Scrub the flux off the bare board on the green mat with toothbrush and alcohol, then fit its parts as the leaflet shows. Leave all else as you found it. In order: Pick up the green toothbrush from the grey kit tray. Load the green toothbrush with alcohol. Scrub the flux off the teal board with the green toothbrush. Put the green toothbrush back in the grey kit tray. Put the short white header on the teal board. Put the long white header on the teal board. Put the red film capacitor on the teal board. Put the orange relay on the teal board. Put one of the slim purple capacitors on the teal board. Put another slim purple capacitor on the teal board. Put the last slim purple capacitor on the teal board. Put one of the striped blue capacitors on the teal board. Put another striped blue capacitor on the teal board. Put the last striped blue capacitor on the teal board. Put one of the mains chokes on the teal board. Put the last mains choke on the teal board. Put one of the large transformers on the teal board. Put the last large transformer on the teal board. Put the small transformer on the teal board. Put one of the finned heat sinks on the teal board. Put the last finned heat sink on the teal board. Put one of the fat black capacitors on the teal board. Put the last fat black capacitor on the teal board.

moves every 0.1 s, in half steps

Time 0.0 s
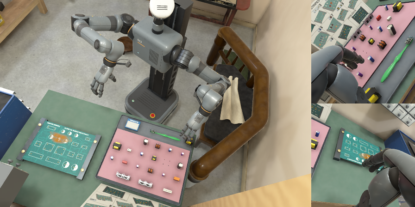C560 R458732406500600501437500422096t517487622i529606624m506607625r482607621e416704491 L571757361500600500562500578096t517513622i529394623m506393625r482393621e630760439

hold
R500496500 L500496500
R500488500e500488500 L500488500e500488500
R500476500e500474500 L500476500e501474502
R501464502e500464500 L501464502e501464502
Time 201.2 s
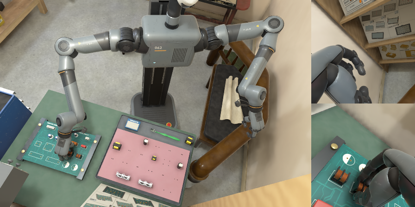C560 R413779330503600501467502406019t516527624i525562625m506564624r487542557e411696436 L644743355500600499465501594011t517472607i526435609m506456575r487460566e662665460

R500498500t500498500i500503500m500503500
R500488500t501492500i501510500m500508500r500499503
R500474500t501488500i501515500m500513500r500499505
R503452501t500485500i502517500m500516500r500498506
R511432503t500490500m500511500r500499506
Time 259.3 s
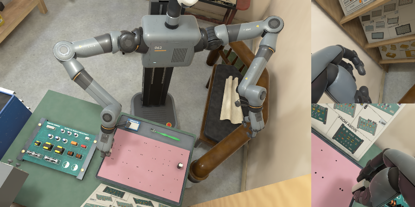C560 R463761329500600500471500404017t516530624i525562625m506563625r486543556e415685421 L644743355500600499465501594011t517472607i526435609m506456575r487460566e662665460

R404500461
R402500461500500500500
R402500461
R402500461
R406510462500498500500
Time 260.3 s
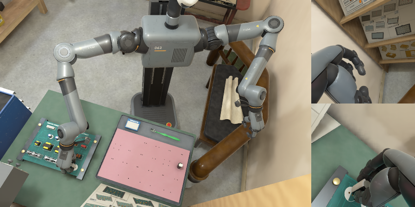C560 R421772313501600501473501404017t516530624i525562625m506563625r486543556e416688419 L644743355500600499465501594011t517472607i526435609m506456575r487460566e662665460

R501518502
hold
R500500500
R500500500
hold
R503504501498502501500
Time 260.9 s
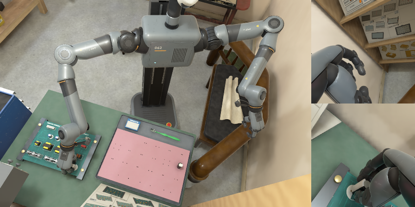C560 R421774313500600501472501404017t516530624i525562625m506563625r486543556e416690419 L644743355500600499465501594011t517472607i526435609m506456575r487460566e662665460

R503508501496502499500
R503508501497502499500
R500504500
R500504500
R498504501
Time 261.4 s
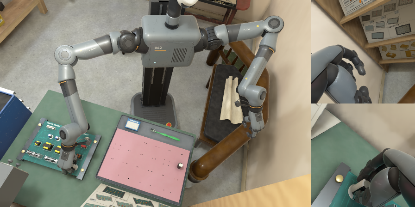C560 R421776313501600499471499404017t516530624i525562625m506563625r486543556e416691419 L644743355500600499465501594011t517472607i526435609m506456575r487460566e662665460

R498504501
R500504500
hold
hold
hold
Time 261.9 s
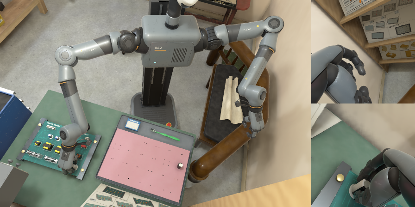C560 R421777313501600499471499404017t516530624i525562625m506563625r486543556e416691419 L644743355500600499465501594011t517472607i526435609m506456575r487460566e662665460

R498502501t501508498i500496499m500496499
R500504500t500501500i500499500m500499500
R500504500t500499500i500501500m500501500
Rt500499500i500502500m500502500
Rt500499500i500502500m500503500
R500498500t500498500i500503500m500503500
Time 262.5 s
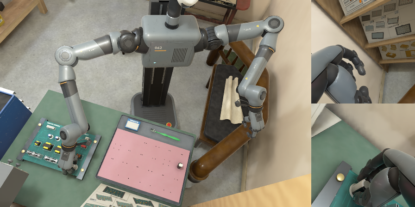C560 R421777313501600499471499404022t516527624i525565625m506566625r486543556e416692419 L644743355500600499465501594011t517472607i526435609m506456575r487460566e662665460

R500488500t500492500i501508500m500508500r500499504
R502476499t501488500i501512500m500511500r500499505
R506454500t501491500r500499505
R517438501t500496500r500499505
R545436503r500499505
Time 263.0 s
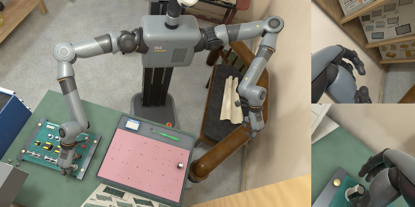C560 R423768313501600499471499404045t517516624i526577625m506577625r487541563e415687420 L644743355500600499465501594011t517472607i526435609m506456575r487460566e662665460

R577448505r500499504
R597468503
R606486503
R608498504e512520471
R607500502e515522466
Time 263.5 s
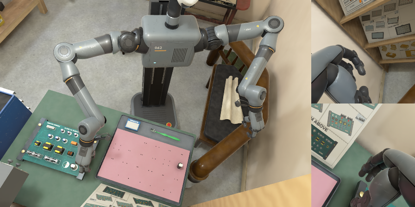C560 R448761314501600499471499404045t516516624i526577625m506578625r487540566e416687417 L644743355500600499465501593011t517472607i526435609m506456575r487460566e662665460

R608500504
R608500504
R606500505
R606500505
R608500504
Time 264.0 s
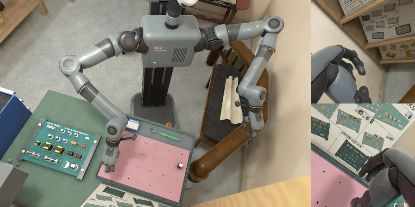C560 R477761315501600499471499404045t516516624i526577625m506578625r487540566e423697406 L644743355500600499465501594011t517472607i526435609m506456575r487460566e662665460

R608500504e545532448
R608500504e552528446
R606500505e559528446
R606500505
R606500503
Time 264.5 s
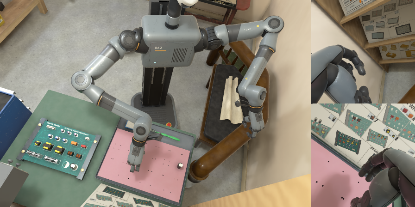C560 R506760315501600499471499404045t516516624i526577625m506578625r487540566e437705392 L644743355500600499465501594011t517472607i526435609m506456575r487460566e662665460

R606502505
R606500505501500502500e581518456
R606500505e584510459
R606500505e585508465
R609502506e590510472
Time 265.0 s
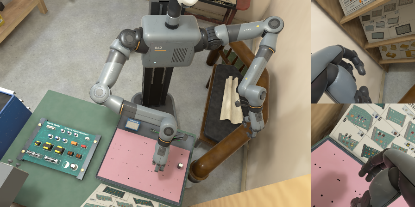C560 R535761316499600500471500404045t516516624i526577625m506578625r487540566e460710380 L644743355500600499465501593011t517472607i526435609m506456575r487460566e662665460

R604506505e590508478
R589518504
R570530503
R544536501
R521534502
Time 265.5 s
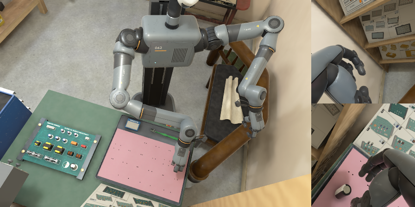C560 R556767317499600500471500404045t516516624i526577625m506578625r487540566e480713377 L644743355500600499465501594011t517472607i526435609m506456575r487460566e662665460

R506522500
hold
hold
hold
R510520497t500506500i499494500m500494500
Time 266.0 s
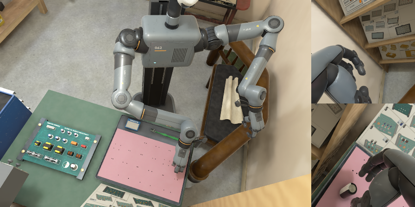C560 R557769317500600500471499404045t516516624i526577625m506578625r487540566e481715377 L644743355500600499465501594011t517472607i526435609m506456575r487460566e662665460

R517542495502502499500
R514546498t500506500i499494500m500494500
R504534499t500505500i499494500m500494500
R498520501t500505500i499494500m500494500
R499510503t500505500i499494500m500494500
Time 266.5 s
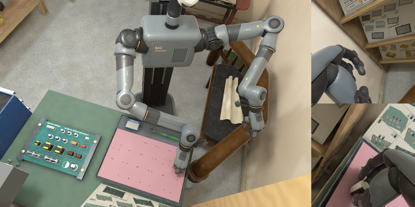C560 R560779316500600501470500405027t517524624i525567625m506568625r487540566e485718379 L644743355500600499465501594011t517472607i526435609m506456575r487460566e662665460

R500504500t500505500i499494500m500494500e499496498
Rt500505499i499493499m500494499 Le503504501
Rt500501499i500498499m500494499
Rt501506499i500497499m500498499
Rt502513497i500495498m500497498r500500498
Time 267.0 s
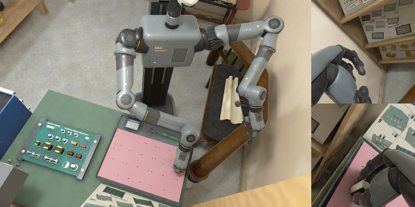C560 R560779316500600500470500405019t516526624i525562625m506561625r487540566e485717379 L644743355500600499465501593011t517472607i526435609m506456575r487460566e662665460

Rt502518495i499493498m500495497r500500497
Rt501513497m500495498r500500497
Rr500500497
Rm500494498r500500497
R500492500t502513497r500500497
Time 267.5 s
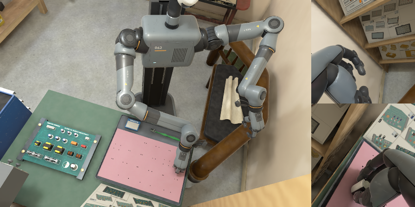C560 R560779316500600500470500405017t516529624i525562625m506562625r487540562e485717379 L644743355500600499465501594011t517472607i526435609m506456575r487460566e662665460

R498482501r500500497
R498466501t502514496
R496452501i499492498r500501498
R481438500r500501498
R460434500m500493497
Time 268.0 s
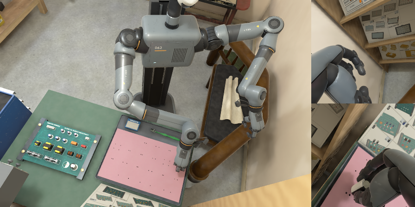C560 R558769316500600500470500405017t516529624i525562625m506562625r487541558e482714377 L644743355500600499465501594011t517472607i526435609m506456575r487460566e662666460

R429450499t503515496i499491497r500501499e428478497
R406470500t503516495m500492497e408482508
R393486498r500501499e401488518
R391496499i499491497m500493497e404494528
R391500500500498500500e408490533
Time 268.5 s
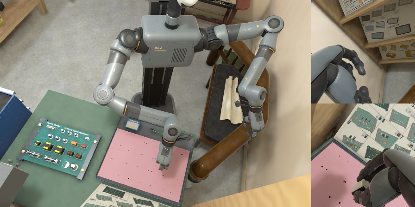C560 R534761316500600500470500405017t516529623i525562625m506562625r486542556e459711381 L644743355500600499465501594011t517472607i526435609m506456575r487460566e662665460

R391500500e411484538
R393500498e418480540
R393500498e424478545 Le500500500
R391500499e426474550
R393500500502500499500e434470550
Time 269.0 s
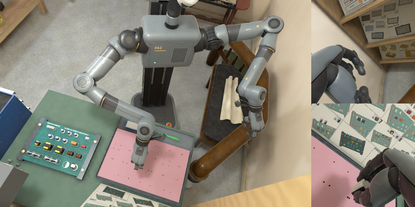C560 R504761316500600500471500404017t516529623i525562625m506562625r486542556e436705393 L644743355500600499465501594011t517472607i526435609m506456575r487460566e662665460

R393500500
R391498499
R391498499
R393500500
R393500500e463454549
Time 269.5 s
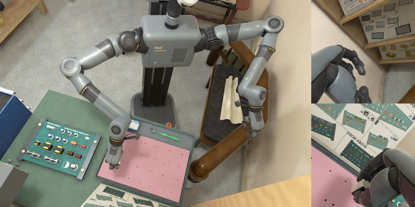C560 R475761316501600501471501404017t516529623i525562625m506562625r486542556e422696407 L644743355500600499465501594011t517472607i526435609m506456575r487460566e662665460

R391500499501498502500 Le503504501
R389500499
R391500500
R393498498
R393498498
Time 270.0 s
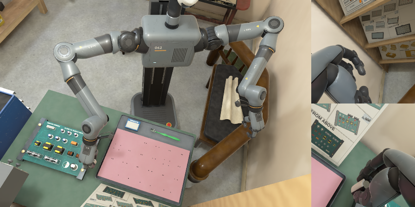C560 R445761316500600501472501404017t516529623i525562625m506562625r486542556e416685419 L644743355500600499465501594011t517472607i526435609m506456575r487460566e662666460

R393500500
R393502500500500500500
R393510500
R397520499500500500500
R422538499
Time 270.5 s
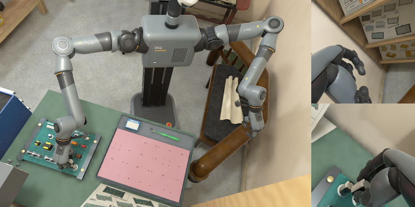C560 R417763316500600501472501404017t516529623i525562625m506562625r486542556e414682423 L644743355500600499465501594011t517472607i526435609m506456575r487460566e662666460

R449552499500500500500
R475550500
R492534500
R498516501
R501504502
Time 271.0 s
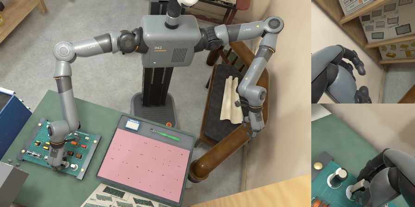C560 R409774316501600501473501404017t516529623i525562625m506562625r486542556e415687421 L644743355500600499465501594011t517472607i526435609m506456575r487460566e662666460

hold
hold
R503504501497506499500
R503508501496512499500
hold
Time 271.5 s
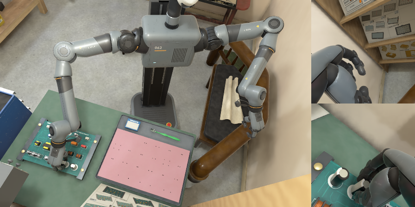C560 R410775316501600500468500405017t516529623i525562625m506562625r486542556e415688422 L644743355500600499465501594011t517472607i526435609m506456575r487460566e662666460

R498504501
R498504501
R500506500
R500504500
R500504500
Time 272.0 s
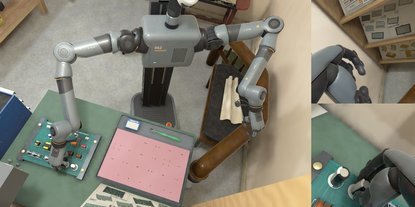C560 R409776316501600499467500405017t516529623i525562625m506562625r486542556e415689422 L644743355500600499465501594011t517472607i526435609m506456575r487460566e662666460

hold
hold
hold
R500502500t501508498i500495499m500497499
R500504500t500499500i500499500m500499500
Ri500501500m500501500
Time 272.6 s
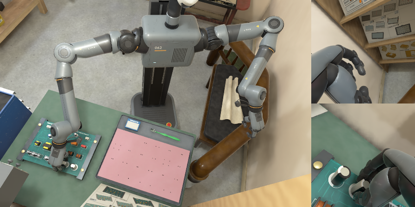C560 R410777316501600499467500405019t516527624i525563625m506562625r486542556e415690422 L644743355500600499465501594011t517472607i526435609m506456575r487460566e662666460

Rt500499500i500502500m500502500
R501500502t500499500i500503500m500503500
R501498502t500498500i500503500m500503500
R500488500t500492500i501509500m500509500r500499504
R500474500i501510500m500510500r500498506
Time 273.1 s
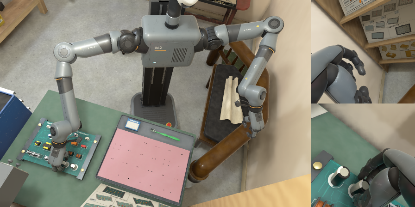C560 R410775316501600499467500405032t516522624i526570625m506570625r487542559e415689422 L644743355500600499465501594011t517472607i526435609m506456575r487460566e662666460

R500452500t501495500r500498507
R499432503r500499505
R495412510500492500500r500500504
R488404523500486500500
R478408543500478500500
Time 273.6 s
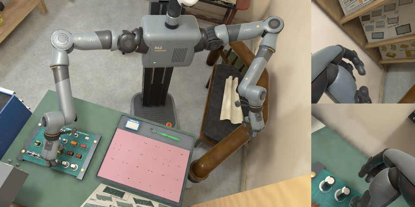C560 R408755320501600499474499403040t517519624i526576625m506575625r487540566e414677427 L644743355500600499465501594011t517472607i526435609m506456575r487460566e662666460

R467418561502474499500i500499500r500500501
R459428571502472499500
R455436577502472499500
R454442579502472499500e515450556
R452444582502472499500
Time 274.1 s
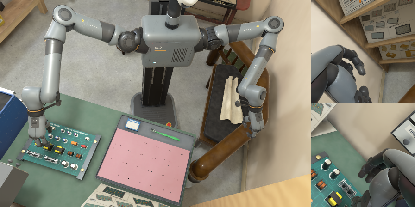C560 R396736340500600499499499400040t517519624i526575625m506575625r487540567e417657443 L644743355500600499465501594011t517472607i526435609m506456575r487460566e662665460

R453446584502472499500
R451448584502472499500
R451450584502472499500
R451450584504472499500
R451450584504472499500
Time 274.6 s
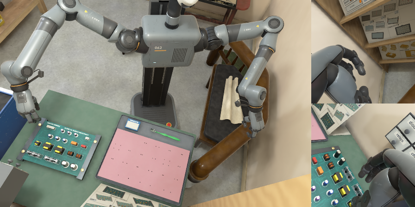C560 R384722362500600500525500403040t517519624i526575625m506575625r487540567e421653456 L644743355500600499465501594011t517472607i526435609m506456575r487460566e662665460

R452450582502472499500
R458458572502476499500
R467468554502482499500
R480482531
hold
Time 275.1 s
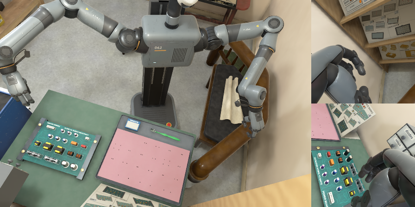C560 R376714377500600500540500408040t517519624i526575625m506575625r487540567e421653461 L644743355500600499465501594011t517472607i526435609m506456575r487460566e662665460

hold
hold
hold
hold
hold
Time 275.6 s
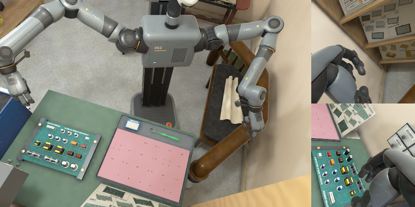C560 R376714376500600501540501408040t517519624i526575625m506575625r487540567e421653461 L644743355500600499465501594011t517472607i526435609m506456575r487460566e662665460

hold
hold
hold
hold
hold
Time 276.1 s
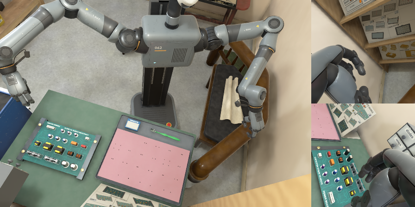C560 R376714376500600501540501408040t517519624i526575625m506575625r487540567e421653461 L644743355500600499465501594011t517472607i526435609m506456575r487460566e662665460

done
